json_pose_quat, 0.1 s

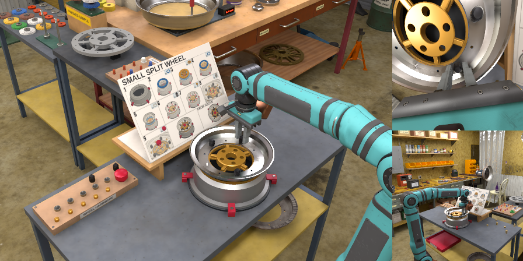R 545 60 106, -1 0 -100, 98 19 -1, 25. Base. Camera -378 736 986, 70 -38 -60, -46 -89 2
{"arm": {"position": [0.545, 0.060, 0.106], "rotation": [0.002, -0.638, -0.770, 0.002], "gripper": 0.025}, "base": [0.000, 0.000, 0.000]}

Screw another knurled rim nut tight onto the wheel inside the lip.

{"arm": {"rotation": [-0.001, -0.356, -0.934, -0.001]}}
